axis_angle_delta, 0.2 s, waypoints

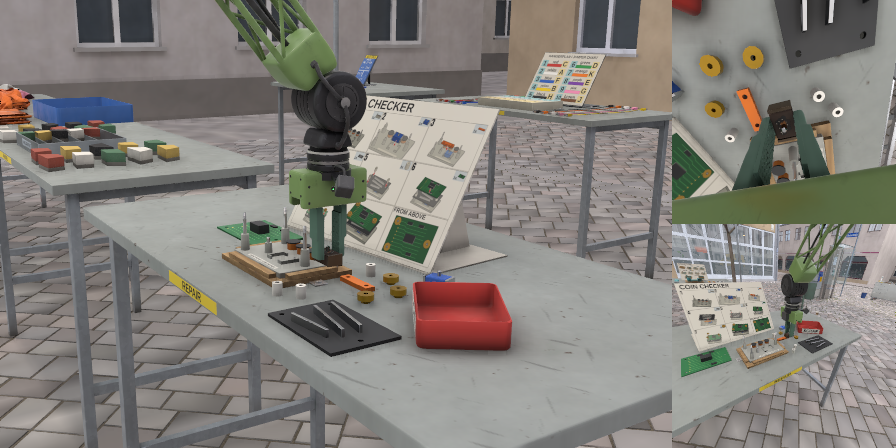R 866 -66 903, 0 0 -100, -100 -1 0, 25. Base. Camera 264 -1069 1245, 51 83 -24, 85 -52 0

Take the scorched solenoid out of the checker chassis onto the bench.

position: 0.1 -1.0 -3.4; rotation: -0.70 -0.71 0.06 0.2; gripper: 1.4
